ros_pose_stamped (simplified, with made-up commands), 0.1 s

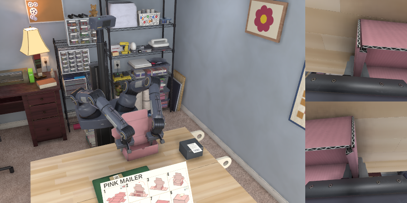R 525 -29 30, -47 -1 -88, 3 -100 0, 10. L 525 181 22, -40 -1 -92, 2 -100 0, 9. Base. Camera 1903 -428 1120, -81 36 -46, 40 92 1
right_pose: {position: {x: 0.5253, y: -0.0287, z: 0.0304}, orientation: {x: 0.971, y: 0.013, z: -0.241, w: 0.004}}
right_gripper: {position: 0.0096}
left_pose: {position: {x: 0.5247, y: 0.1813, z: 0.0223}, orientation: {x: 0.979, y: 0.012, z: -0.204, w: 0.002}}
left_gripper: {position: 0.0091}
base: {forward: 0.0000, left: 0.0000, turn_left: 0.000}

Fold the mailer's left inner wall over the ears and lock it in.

right_pose: {position: {x: 0.5247, y: -0.0253, z: 0.0124}, orientation: {x: 0.970, y: 0.013, z: -0.243, w: 0.000}}
right_gripper: {position: 0.0075}
left_pose: {position: {x: 0.5217, y: 0.1822, z: 0.0181}, orientation: {x: 0.976, y: 0.010, z: -0.218, w: 0.001}}
left_gripper: {position: 0.0000}
